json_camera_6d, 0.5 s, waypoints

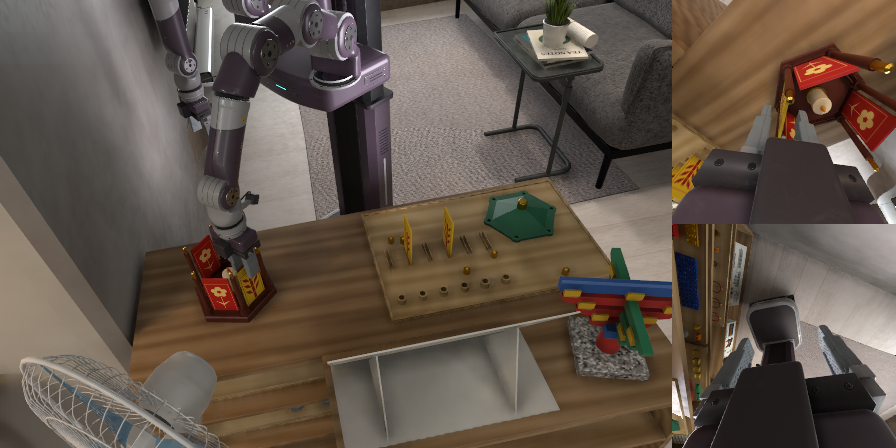R -381 -264 1507, 9 71 70, -63 -50 59, 94. L -203 96 1159, 11 71 70, -81 -34 47, 36. Base. Camera 996, -10 -71 -70
{"right": {"position": [-0.381, -0.264, 1.507], "rotation": [-0.769, 0.499, -0.400, -0.632, -0.500, 0.592], "gripper": 0.094}, "left": {"position": [-0.203, 0.096, 1.159], "rotation": [-0.572, 0.620, -0.537, -0.813, -0.344, 0.469], "gripper": 0.036}, "base": [0.000, 0.000, 0.000]}

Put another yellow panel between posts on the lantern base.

{"right": {"position": [-0.381, -0.263, 1.507], "rotation": [-0.769, 0.499, -0.400, -0.633, -0.500, 0.591], "gripper": 0.094}, "left": {"position": [-0.199, 0.070, 1.136], "rotation": [-0.558, 0.624, -0.546, -0.823, -0.332, 0.461], "gripper": 0.036}, "base": [0.000, 0.000, 0.000]}
